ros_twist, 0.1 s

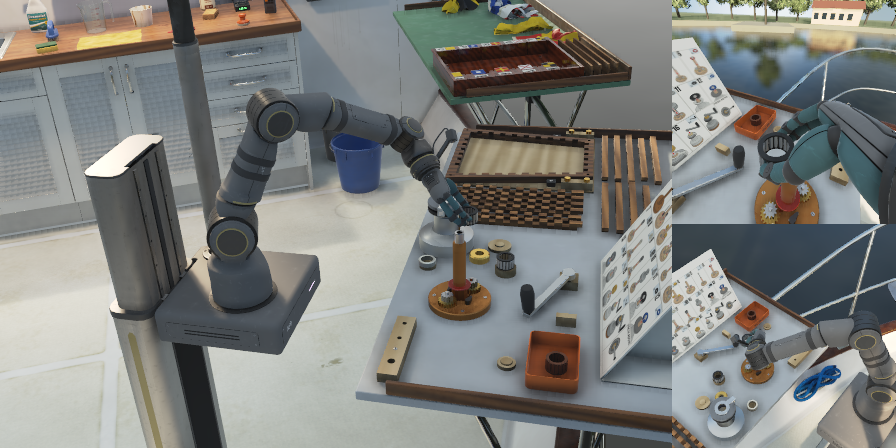R 522 148 211, 67 5 -74, 8 -100 0, 35, tips 13 15 105, 18 62 105, 3 62 105. Base. Camera 727 -1302 1003, -28 83 -48, 96 28 -8

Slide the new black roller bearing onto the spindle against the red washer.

twist: {linear: {x: -0.011, y: -0.017, z: 0.001}, angular: {x: 0.00, y: 0.00, z: 0.00}}
gripper: {position: 0.021}
thumb: {thumb_x: 0.000, thumb_y: 0.000, thumb_z: 0.000}
index: {index_x: 0.000, index_y: 0.000, index_z: 0.000}
middle: {middle_x: 0.000, middle_y: 0.000, middle_z: 0.000}
cmd_vel: {linear: {x: 0.000, y: 0.000}, angular: {z: 0.00}}
